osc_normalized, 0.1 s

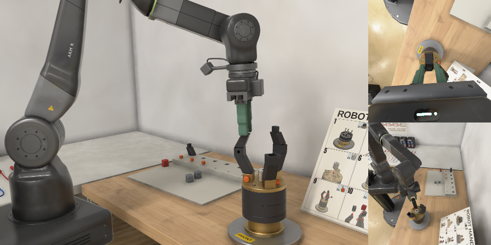R 391 -362 261, 2 -4 -100, 94 34 0, 26. Base. Camera -393 -896 466, 72 67 -19, 67 -74 -4

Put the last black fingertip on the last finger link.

[0.000, 0.000, 0.037, 0.000, 0.000, 0.000, 0.53, 0.000, 0.000, 0.000]
